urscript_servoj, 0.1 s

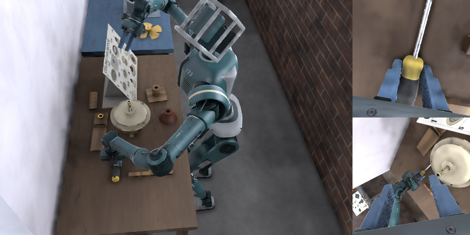R joints 104 59 -68 120 -75 70 -77, 421 -122 399, 41 58 -71, -42 -57 -71, 50. L joints 82 55 -104 96 -97 70 -43, 459 290 19, 0 0 -100, -100 -6 0, 27. Torso joints 350. Base. Camera 221 1126 1371, -3 -64 -76, -100 1 3
servoj([1.8137, 1.0325, -1.1916, 2.0978, -1.3087, 1.2295, -1.3379]) # right
rq_move(140) # right
servoj([1.4298, 0.9519, -1.8197, 1.6835, -1.6964, 1.2195, -0.7486]) # left
rq_move(193) # left
set_torso([0.350])
set_base([0.000, 0.000, 0.0000])

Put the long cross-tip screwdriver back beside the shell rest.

servoj([1.4288, 0.9531, -1.8189, 1.6827, -1.6958, 1.2175, -0.7506]) # left
rq_move(254) # left
set_base([0.000, 0.000, -0.0002])
